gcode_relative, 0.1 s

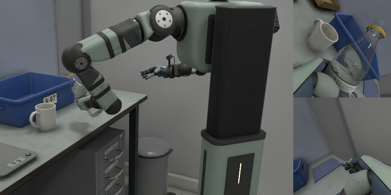R 517 89 148, 13 93 -35, 99 -14 0, 81, tips 13 -11 103, 17 90 104, 3 90 106, -11 90 102. L 360 407 124, 97 -26 2, -22 -81 55, 40, tips 12 -13 105, 17 -68 105, 3 -63 105, -11 -68 102. Camera -1023 677 576, 89 -35 -31, -36 -93 2

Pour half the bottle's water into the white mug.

T2 G91 G1 X-0.2 Y1.8 Z-1.5 A-4.1 B0.2 C0.0 S25.4
